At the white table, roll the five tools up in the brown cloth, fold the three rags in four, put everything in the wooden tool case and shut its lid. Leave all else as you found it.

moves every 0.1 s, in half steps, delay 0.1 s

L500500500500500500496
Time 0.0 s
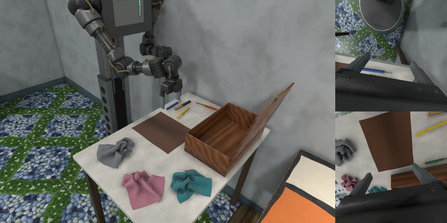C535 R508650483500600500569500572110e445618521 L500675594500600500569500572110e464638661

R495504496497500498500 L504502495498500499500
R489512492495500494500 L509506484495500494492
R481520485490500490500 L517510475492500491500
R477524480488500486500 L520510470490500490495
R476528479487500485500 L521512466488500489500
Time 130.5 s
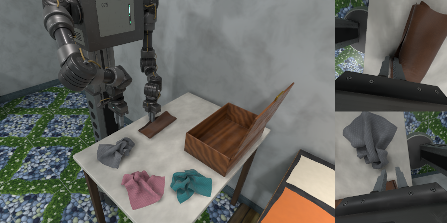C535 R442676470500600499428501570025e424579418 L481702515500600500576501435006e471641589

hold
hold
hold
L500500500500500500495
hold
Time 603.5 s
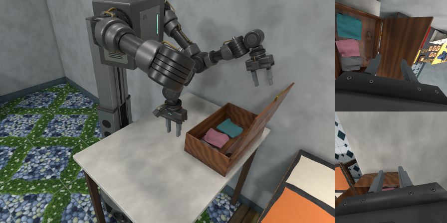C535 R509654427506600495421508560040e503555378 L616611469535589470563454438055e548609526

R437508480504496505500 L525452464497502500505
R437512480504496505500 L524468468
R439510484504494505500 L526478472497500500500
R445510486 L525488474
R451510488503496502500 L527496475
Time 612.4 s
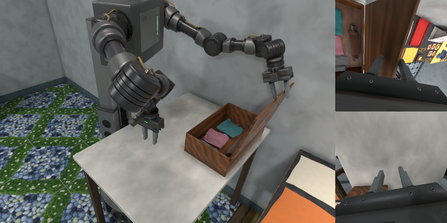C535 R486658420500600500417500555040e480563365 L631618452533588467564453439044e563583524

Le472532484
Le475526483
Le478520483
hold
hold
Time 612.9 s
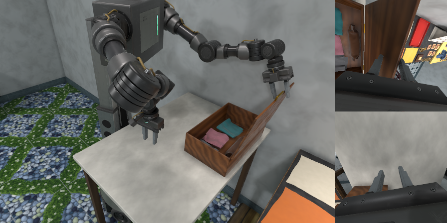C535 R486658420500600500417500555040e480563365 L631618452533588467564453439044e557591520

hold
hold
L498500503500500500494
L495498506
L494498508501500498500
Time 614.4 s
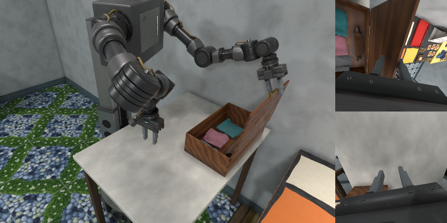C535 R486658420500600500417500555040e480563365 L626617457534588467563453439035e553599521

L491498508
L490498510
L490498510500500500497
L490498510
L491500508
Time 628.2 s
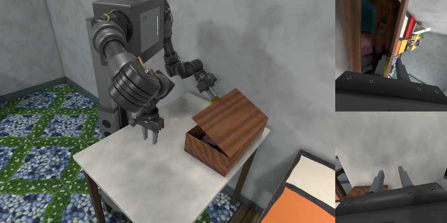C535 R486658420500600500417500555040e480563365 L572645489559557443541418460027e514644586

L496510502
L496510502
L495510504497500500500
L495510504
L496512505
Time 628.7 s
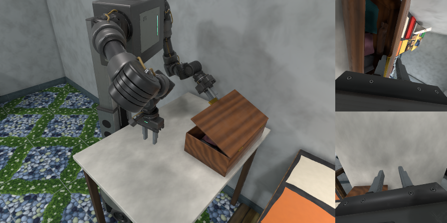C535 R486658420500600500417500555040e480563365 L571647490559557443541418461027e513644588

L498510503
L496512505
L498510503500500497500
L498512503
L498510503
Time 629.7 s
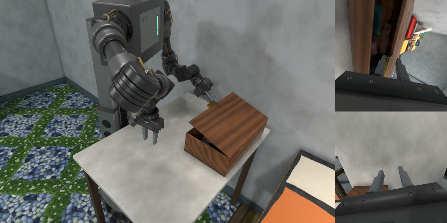C535 R486658420500600500417500555040e480563365 L569653492560556442540417461027e509644592

L498510503
L498510503
L498512503
L498512503
L498512503
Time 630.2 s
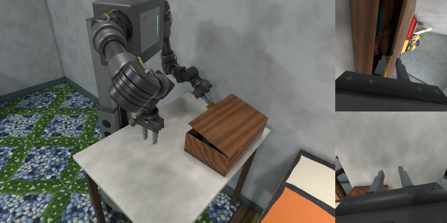C535 R486658420500600500417500555040e480563365 L568656493560555442540416462027e508644594

L499512502498500499500
L499512502
L499510502
L499510502
L499512502
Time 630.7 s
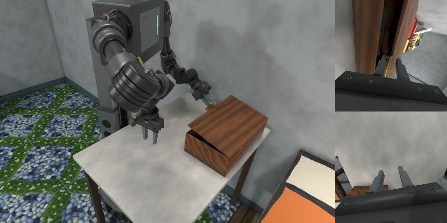C535 R486658420500600500417500555040e480563365 L568659493560554442539416463027e507644595

L498512503
L498512503
L499512502
L499512502
L499510502498500499500
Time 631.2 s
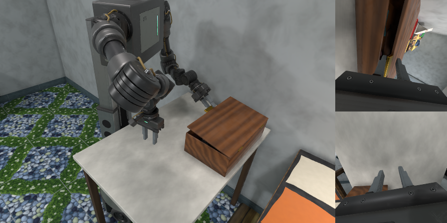C535 R486658420500600500417500555040e480563365 L567662493560554442539416463027e506644596

L499512502
L497512500
L497512500
L500510500
L500510500
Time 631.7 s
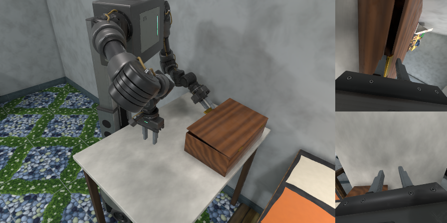C535 R486658420500600500417500555040e480563365 L567665494561554441539416463027e505644597

L500510500
hold
hold
L500498500
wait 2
L500500500
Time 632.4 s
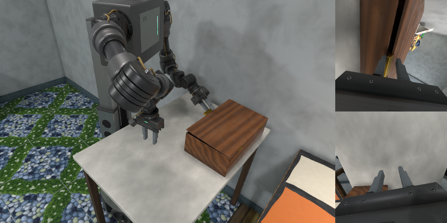C535 R486658420500600500417500555040e480563365 L567667494561554441539416463027e505644597

L500504500500500497500
L500508500
L500508500
L500508500
L499508502
L499508502
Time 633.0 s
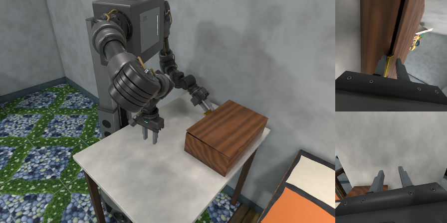C535 R486658420500600500417500555040e480563365 L567669494561553441538415463027e504644597

L499508502
L500508500
L500506500
L500504500
L500502500
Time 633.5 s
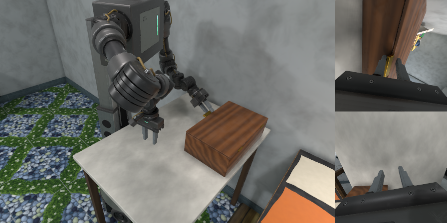C535 R486658420500600500417500555040e480563365 L567671494561553441538415463027e504644597

L500504500
hold
L500504500
L499504502
L499504502
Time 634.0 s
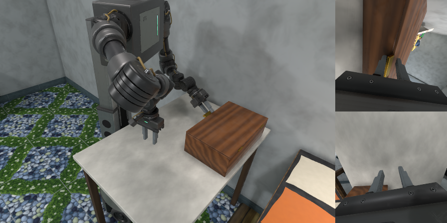C535 R486658420500600500417500555040e480563365 L567672494561553441538415463026e504644597

L499504502
L500504500
L500504500
L500504500
L500504500
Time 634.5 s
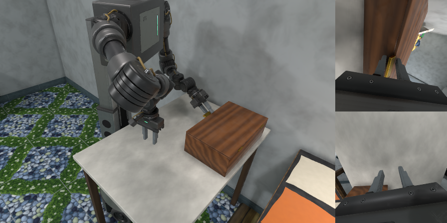C535 R486658420500600500417500555040e480563365 L567673494561553441538415463026e504644597

L500504500
L500506500
L500508500
L500500500500500500500
hold
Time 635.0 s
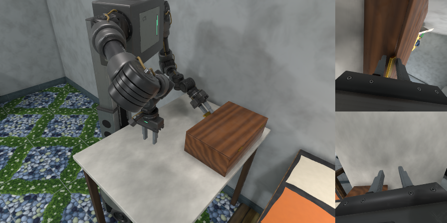C535 R485658420500600500417500555040e480563365 L567673494562552441537415464027e504644597

hold
hold
hold
hold
L499498502502500501503
L495498504502500501507
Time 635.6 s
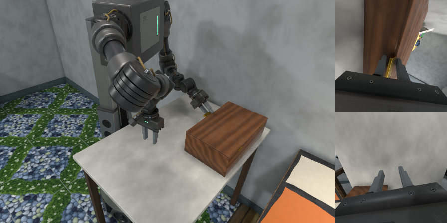C535 R485658420500600500417500555040e480563365 L567673494562552441538415464027e504644597

L494496505
L492494507502500501507
L493490510
L489488512
L487486513
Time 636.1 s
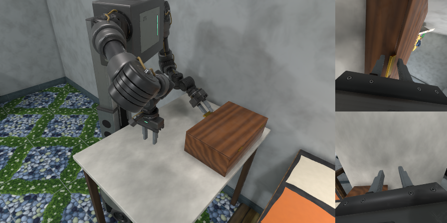C535 R486658420500600500417500555040e480563365 L565672495561554442538416463035e503644598

L483486515500500500505
L482484517
L481484518
L482484517
L482486517
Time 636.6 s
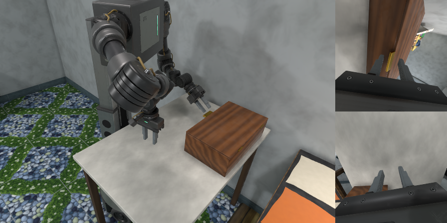C535 R486658420500600500417500555040e480563365 L561668499561554442539416463040e500643602

L484488518502500501500
L484488521503500502503
L484490521507500508500
L486490522510500510500
L486490522512500514500
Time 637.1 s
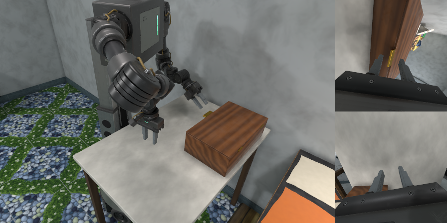C535 R486658420500600500417500555040e480563365 L557665504560556443540417461043e497643605

L485492523513500515500
L486494525515500517500
L486494525516500515500
L487496527516500515500
L485496526513500515500e483508482
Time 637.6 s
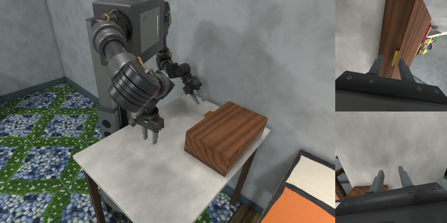C535 R486658420500600500417500555040e480563365 L553663510551571451551429451043e497643604

L487496523512500514500e474504491
L487498523512500514500e475502496
L488502526513500513500e494500501
L487500527513500513500e508502499
L487498527515500514500e510502493
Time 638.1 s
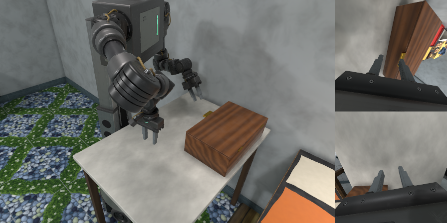C535 R485658420500600500417500555040e480563365 L550662516543580459558440444043e493643603

L487498527513500515500e509502492
L489498524512500514500e509502492
L491500516508500509500e508502496
L497500508
hold
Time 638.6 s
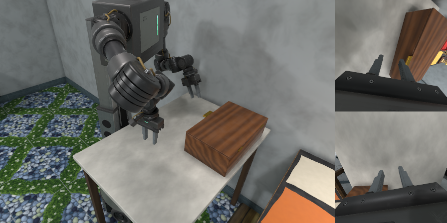C535 R486658420500600500417500555040e480563365 L547662522534588467563453438043e496644602

hold
hold
hold
hold
hold
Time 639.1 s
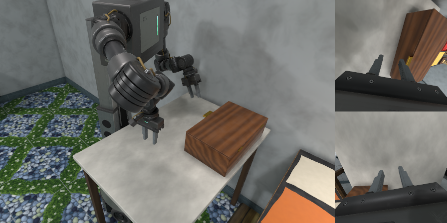C535 R486658420500600500417500555040e480563365 L547662522534588468563453438043e496644602

hold
hold
hold
hold
hold
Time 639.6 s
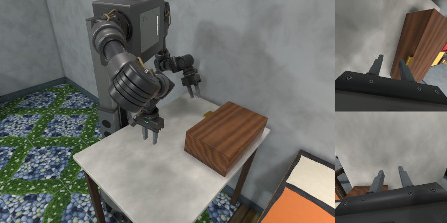C535 R486658420500600500417500555040e480563365 L547662522534588468563453438043e496644602

done
